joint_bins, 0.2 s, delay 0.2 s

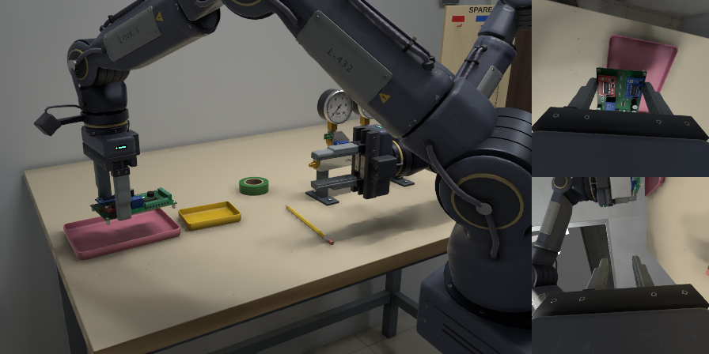R joints -21 64 17 110 -63 -53 89, 342 258 127, 0 100 -1, 0 -1 -100, 38. L joints 32 38 -5 63 -15 67 69, 483 555 73, 0 1 -100, 98 19 0, 74. Torso joints 503. Camera -313 653 388, 86 -39 -34, -42 -91 -1

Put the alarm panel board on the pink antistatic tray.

128 128 128 128 128 128 128 87 128 134 128 118 128 131 125 149 128
